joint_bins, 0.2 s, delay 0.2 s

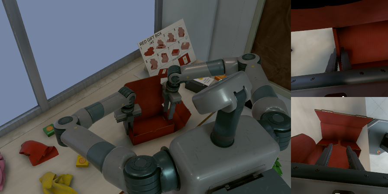R joints 83 31 -99 97 -95 74 -22, 608 -115 80, 0 9 -100, -100 1 0, 49. L joints 72 27 -90 93 -107 83 -113, 608 107 29, 0 -1 -100, 0 -100 1, 11. Torso joints 794. Base. Camera -373 414 1233, 68 -28 -68, -38 -93 0

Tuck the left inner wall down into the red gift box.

128 128 128 128 128 128 128 99 126 128 127 127 127 126 127 15 128 128 128 128
